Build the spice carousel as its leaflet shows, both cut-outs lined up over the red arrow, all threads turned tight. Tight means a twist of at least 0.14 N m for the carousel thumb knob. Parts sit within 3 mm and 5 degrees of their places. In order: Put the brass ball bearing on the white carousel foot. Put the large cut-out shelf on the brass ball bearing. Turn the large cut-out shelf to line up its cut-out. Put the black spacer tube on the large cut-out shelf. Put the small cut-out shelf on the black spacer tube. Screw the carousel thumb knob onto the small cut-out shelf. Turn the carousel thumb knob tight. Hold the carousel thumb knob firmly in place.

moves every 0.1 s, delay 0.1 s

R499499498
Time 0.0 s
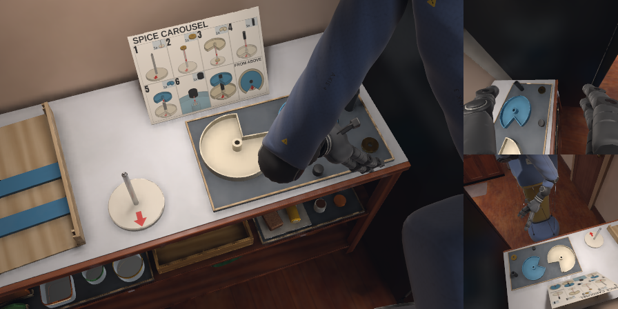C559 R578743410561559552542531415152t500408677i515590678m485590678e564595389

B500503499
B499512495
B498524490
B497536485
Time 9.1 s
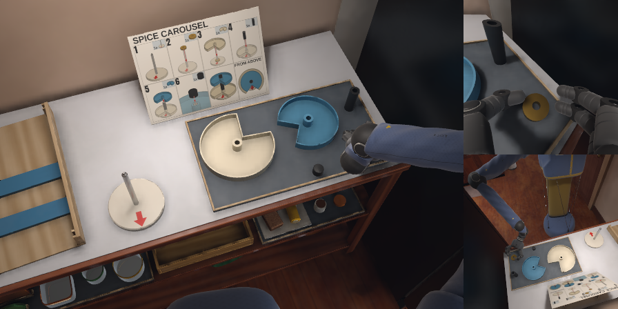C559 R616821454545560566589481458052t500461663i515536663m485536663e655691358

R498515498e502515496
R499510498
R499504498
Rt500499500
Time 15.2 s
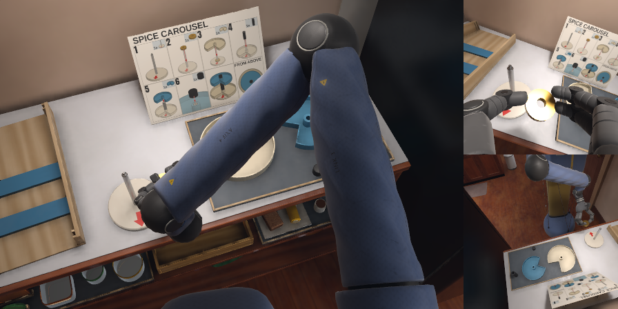C559 R453773393468561573583481552041t500467659i515526658m485535661e538651391

R463494483e458479487
R472497487e471490491
R482500491e488502498
R492500496e496503500
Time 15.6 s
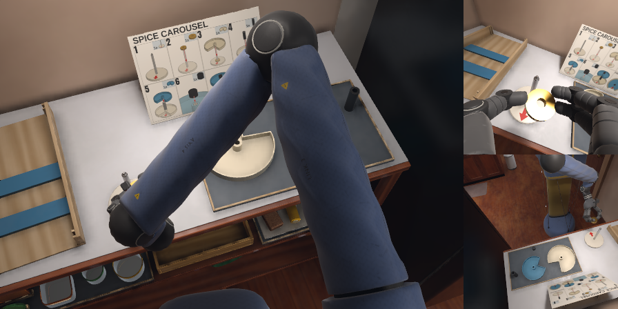C559 R440772388467561572582481554041t500467659i515526658m485535661e522646387

R498500498500499500500
hold
hold
hold
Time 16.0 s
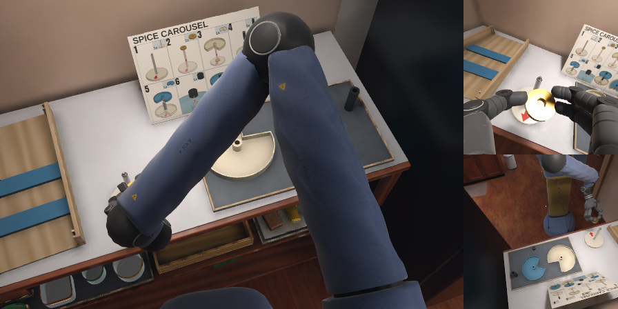C559 R440773388466561572582481555041t500467659i515526658m485535661e522646387

hold
hold
R499499498
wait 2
R496499503
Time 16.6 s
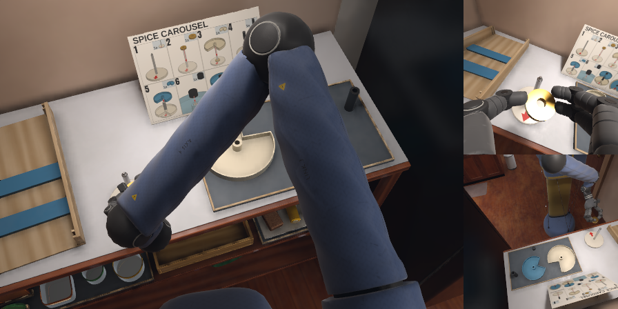C559 R440773388466561572582481555041t500467659i515526658m485535661e522646387

R492500509
R488500515
R487500517
R486499519
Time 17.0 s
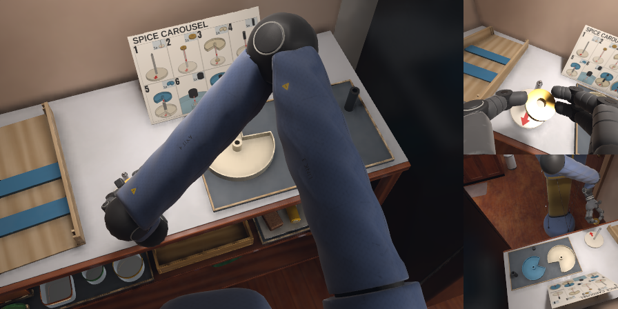C559 R437773392466561572582481555041t500467659i515526658m485535661e524648387

R485500519499500500500
R485502519
R487505517
R491509511
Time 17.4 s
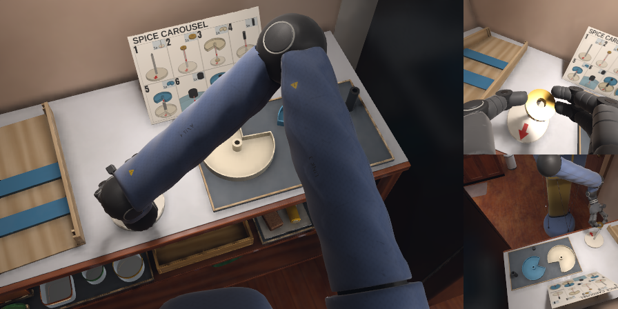C559 R430774401467561571582481554041t500467659i515526658m485535661e529651389

R496512504
R499512499e499510502
R499509498e498507501
R499504498
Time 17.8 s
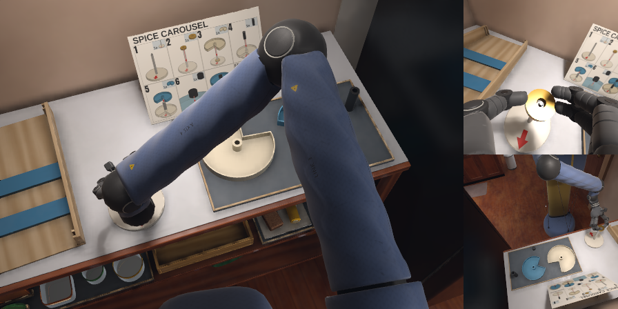C559 R429779404466561571582481554041t500467659i515526658m485535661e528654390

hold
hold
R499504498500500499500
R499510498
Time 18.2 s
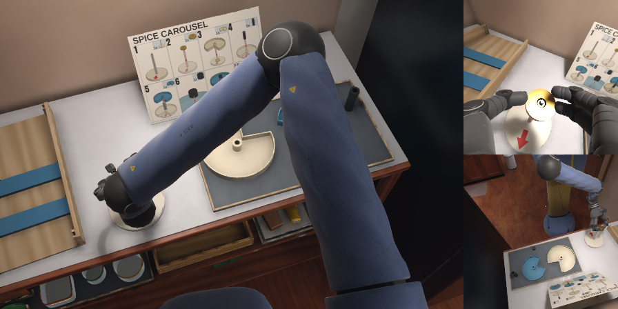C559 R429781404466561571582481555041t500467659i515526658m485535661e528655390

R499516498501500498500
R499521498
R499527498
R499532498
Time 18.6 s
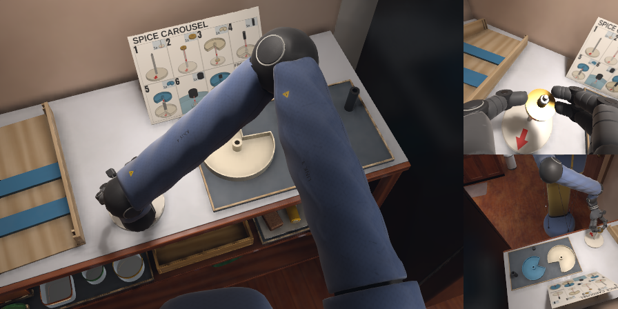C559 R429787404467562572581479555041t500467659i515526658m485535661e525659390

R499534498
R499536498
R499537498e507538504
R499537498e510540505
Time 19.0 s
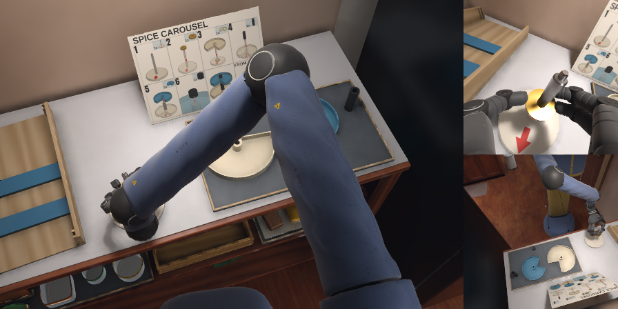C559 R429804404468561572581479554041t500467659i515526658m485535661e524674391

R500535498e504532501
R499530497e505528501
R499524498e511528500
R500520497e508521500
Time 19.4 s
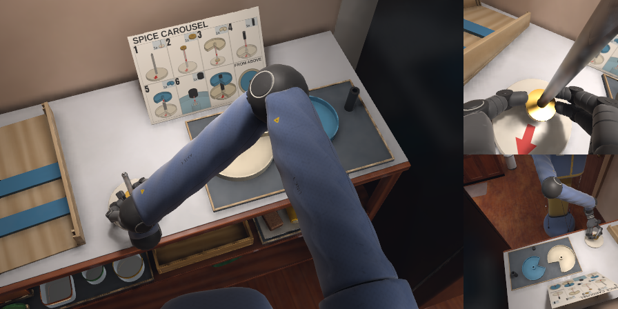C559 R429818404468562572581479554041t500467659i515526658m485535661e527689391

R499515498e499510498
R498508498
R499503498
hold
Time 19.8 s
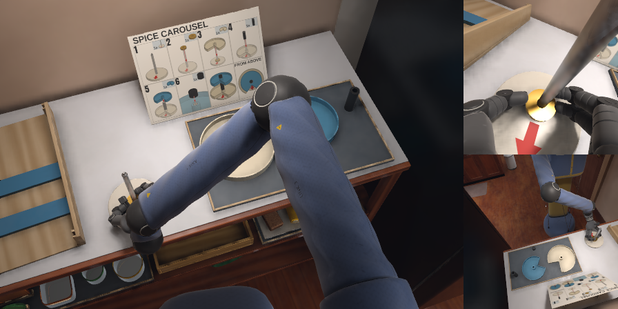C559 R429824404467561572581480554041t500468659i515526658m485535661e527691391

hold
R499499498t500502500m500494498
R499496498t500501500m500499500
R499490498t500498500i500502500m500501503
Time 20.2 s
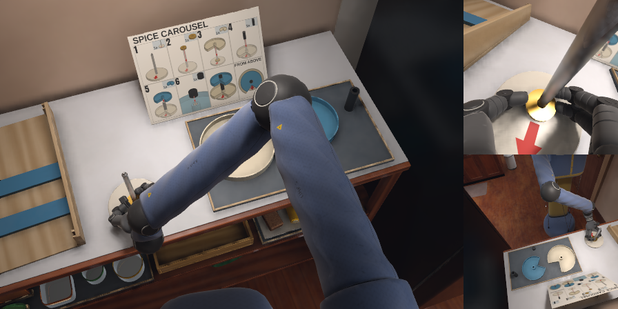C559 R429824404467562571581480555041t500468659i515526658m485536661e527691391

R500483497t500497500i500503500m500502505
R502473495499500500500t500496501i500506500m500504506
R505465493497501502500t500496503i500507504m500501502
R508456489493501504500t500497502i500506504m500498497
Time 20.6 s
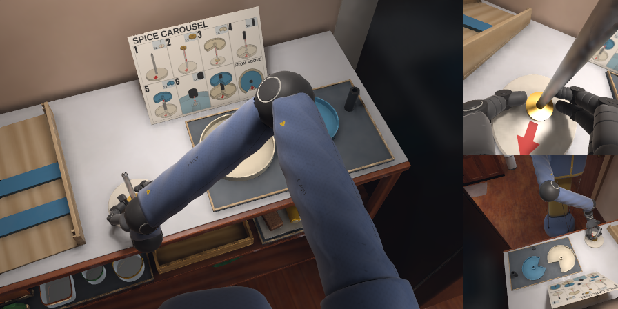C559 R430816403467562571581481555048t500464660i515531659m485540667e532686393

R510452485489501506500i500504503
R510453485489500506500
R508460487491500505500i500501501
R505471490494500503500i500501501
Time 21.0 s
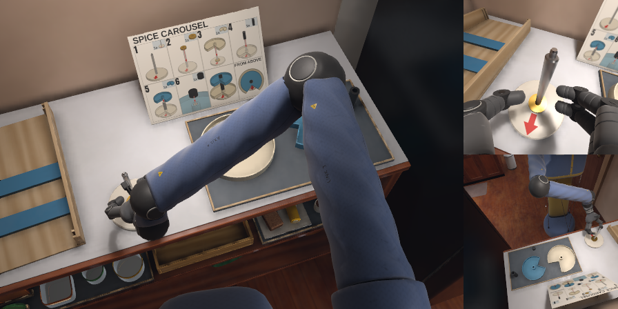C559 R434798397462569562583495556052t500462661i515536662m485537663e547674395

R503480493496500501500
R501489495
hold
hold
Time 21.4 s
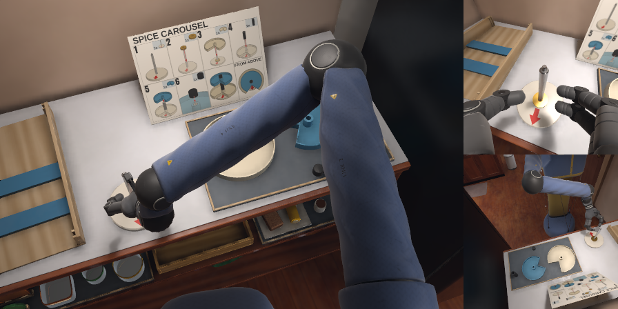C559 R435791395461571559583500556052t500462661i515536663m485537663e550670395

R499499499
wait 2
Rt500498502i500502502m500502502
Rt500487510i500514510m500514510
Rt500470516i500533516m500533516
Rt500455512i500543512m500542512
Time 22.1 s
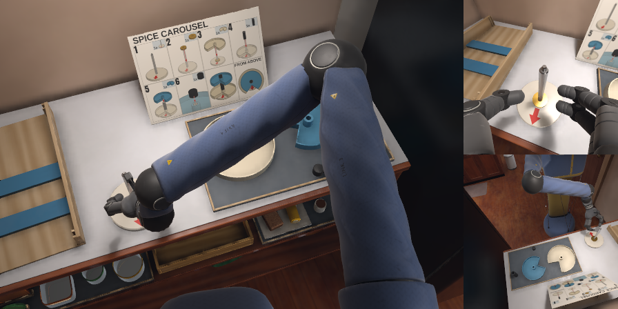C559 R435791395461571559583500556070t500453669i515546670m485546670e550670395

Rt500466505i500536504m500536504
Rt500481500
Rt500491499i500509499m500509499
hold
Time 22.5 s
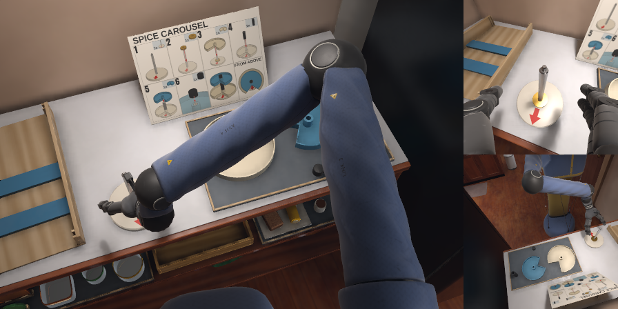C559 R435791395461571559583500556152t500412678i515589678m485589678e550670395

Rt500497499i500501500
R500497498t500505499i500495500m500494500
R502490494t500511500i500487500m500487500
R505482490t500511500m500488500
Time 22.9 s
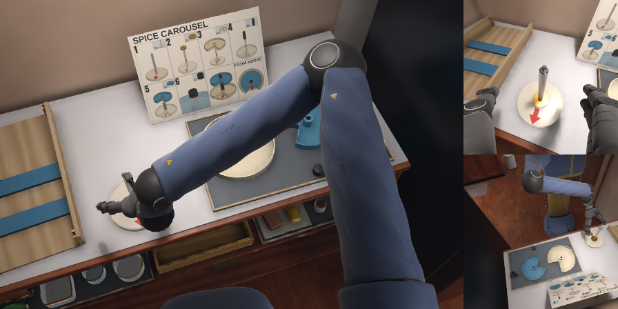C559 R436790394461571559583500556152t500412677i515587679m485586678e550669395

R505471489500501500500t500510500i500490500m500489500
R505462491500503500500t500507500i500489500m500489500
R506455497500504499500t500506500i500489500m500489500e498463495
R511458505500505498500t500506500i500489500m500489500e503461494
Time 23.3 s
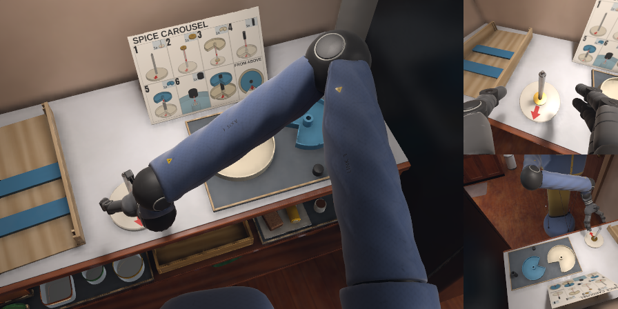C559 R438777391461571559584500554123t500425677i515572679m485570678e550658394

R521470517500506498500t500506500i500489500m500489500
R531485526499507498500t500507500i500489500m500489500
R537497531499507498500t500508500i500489500m500489500
R538502532500507498500t500509500i500489500m500488500
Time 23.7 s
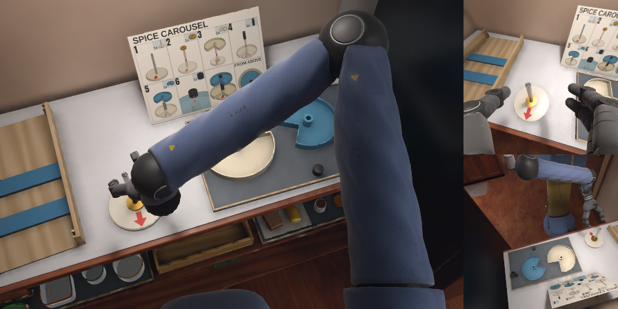C559 R449767399468572562588499547102t500433677i515558678m485557678e561650393

R536506530500507498500t500509500i500489500m500488500
R535508529499508499500t500509500i500488500m500488500e533505499
R535509529499508499500t500509500i500488500m500488500
R536510529500508498500t500509500i500488500m500488500
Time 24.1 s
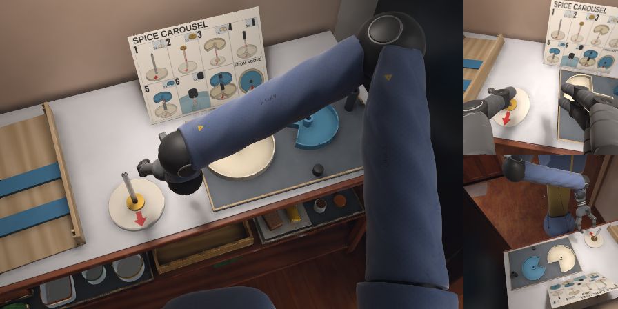C559 R465770412476573564593498537077t500444677i515544678m485543678e575652392

R536512529499508498500t500511500i500489500m500495500
R535513529499509498500t500511500i500494500m500494500
R535514529499509498500t500512500i500496500
R534516528500508498500t500504499m500499499e524510497
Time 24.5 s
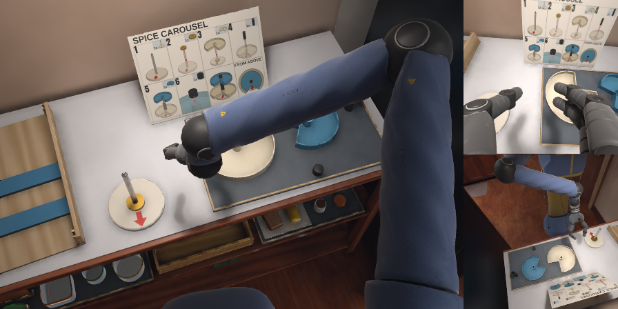C559 R479775424484575565596496527056t500455677i515533678m485535678e583655392

R534518528500507499500t500504499i500496499m500496499e524512497
R532521527500507499500t500505500i500499500m500499500
R531524525499507499500t500504499i500498499m500498500
R529528524499507499500t500507499i500496499m500496500
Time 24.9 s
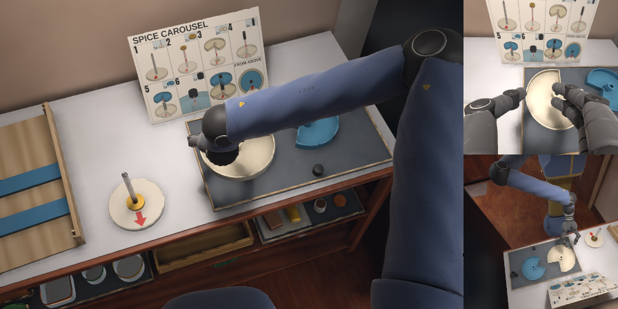C559 R494783436493575565598495517045t500463677i515530678m485531678e592659391

R526532522499506499500t500501500i500500499m500499500
R522536517500505499500t500501500i500502500m500502500
R515537512500504500500t500500501i500503501
R509534507500502500500e501523502
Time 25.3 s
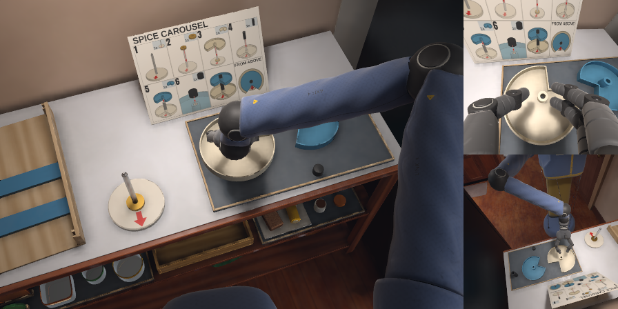C559 R505797446500577564599494508040t500467676i515529677m485529678e597669390

R504526503e499516501
R501517500
R500509498
hold
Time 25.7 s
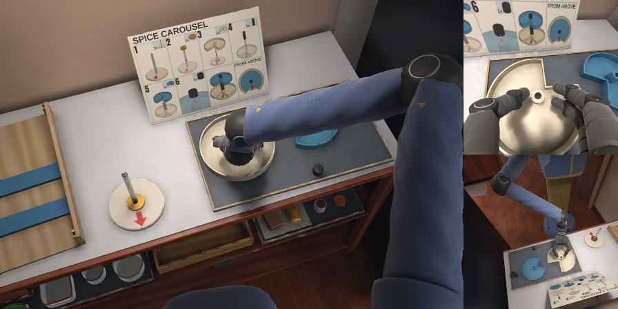C559 R508810448501577564600493506042t500467677i515531678m485532678e596676391

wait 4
R499498499
hold
hold
R499499499
R499505501
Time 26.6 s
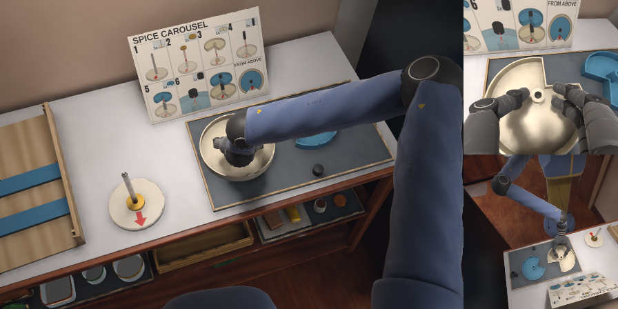C559 R508810448501577564600494506042t500467677i515531678m485532678e597676391

R499513502
R499518501
R498518500
R499516499
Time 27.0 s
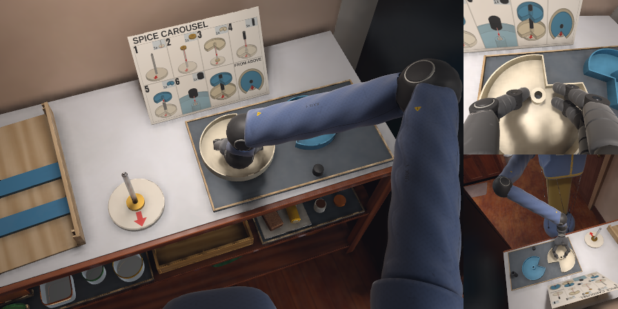C559 R508816449501577564600493506042t500467677i515531678m485532678e595681391

R499510499
R500504499
hold
hold
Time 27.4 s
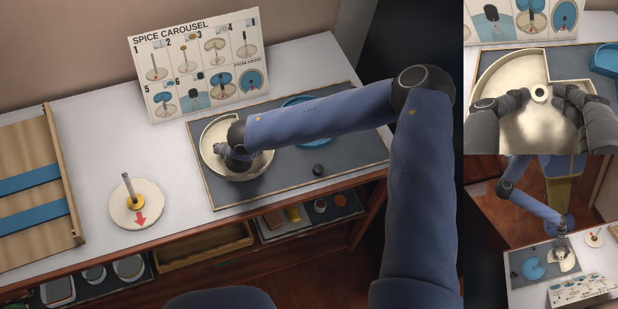C559 R508820449501577564600493506042t500467677i515531678m485531678e595683391

Rt500506500i500495500m500496501
hold
Rt500506500i500495500
Rt500500499i500495500m500494500
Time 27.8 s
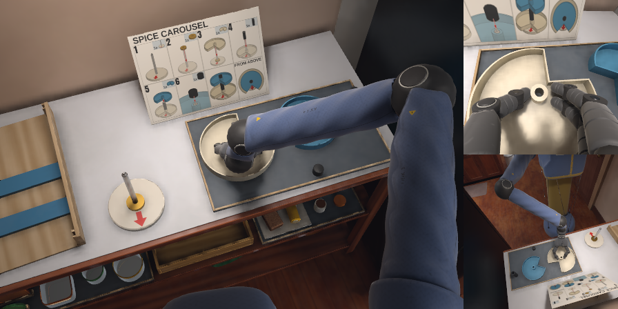C559 R508820449501577564600493507036t500470677i515527678m485530679e595683391

Ri500495500
Ri500495500m500493499
Ri500495500
Ri500495500m500494500
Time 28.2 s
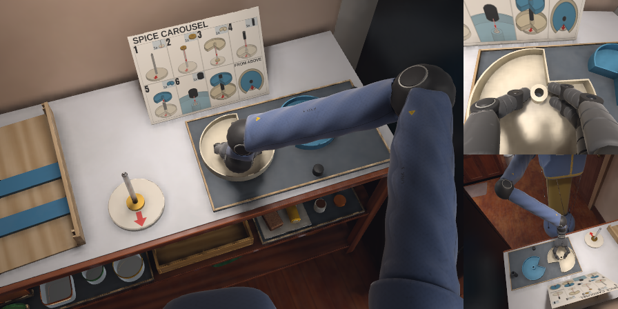C559 R508820449501577564600493507032t500469677i515521678m485527678e594683391

Ri500495500m500495500
Ri500495500m500494500
Ri500499500m500494500
Rm500494499
Rm500493499
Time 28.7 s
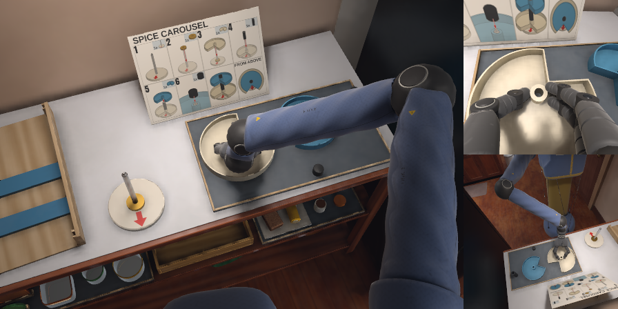C559 R509820449501577564600493506029t500469677i515518679m485524679e594683391

hold
Rm500494500
Rm500495500
Rm500494500
Rm500494499
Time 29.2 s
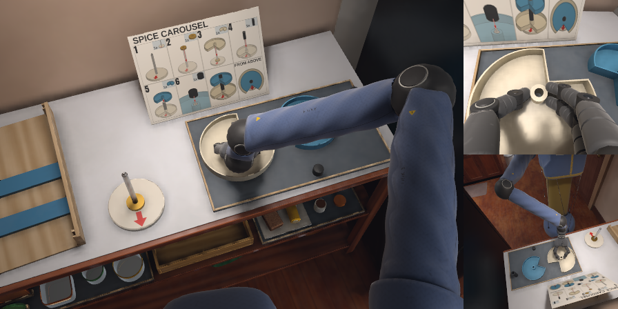C559 R509820449501577564600493506027t500469677i515518679m485519679e595683391

Rm500493499
hold
Rt500504499i500496498m500496498
Rt500513496i500489496m500490496
Rt500521492i500483493m500484493
Rt500523492i500482493m500482493
hold
R498498498500500500500
R499495498
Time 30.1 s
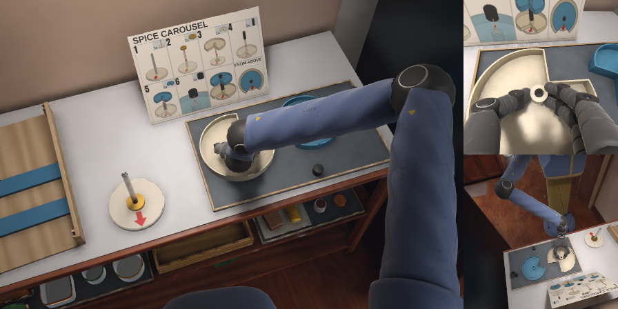C559 R508820450501577564600493506022t500472676i515516678m485516677e594683391

R499491498
R499486498t500519493i500485494m500484494
R499482498t500521492i500483493m500482493
R499481499
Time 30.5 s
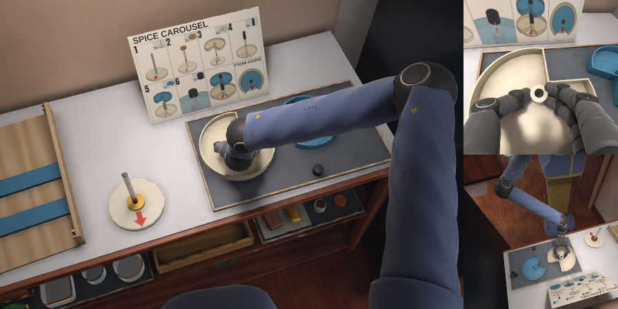C559 R508816449501577564600493506022t500472676i515516678m485516678e595681391

R499483499
R499488499
R499493499
hold
